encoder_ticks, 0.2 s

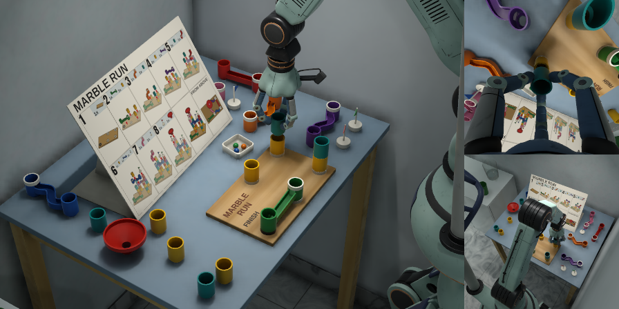R joints -4 27 115 -1 29 -95, 425 31 116, 1 0 -100, -17 99 0, 28, tips 0 -22 145, 18 11 145, -19 10 145. Torso joints 272. Base. Camera -347 1207 1202, 47 -60 -65, -80 -61 -1
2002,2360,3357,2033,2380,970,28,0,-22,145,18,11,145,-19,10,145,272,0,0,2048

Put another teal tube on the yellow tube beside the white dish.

2001,2377,3356,2028,2361,976,13,0,3,132,-13,-9,123,13,-7,122,272,0,0,2048
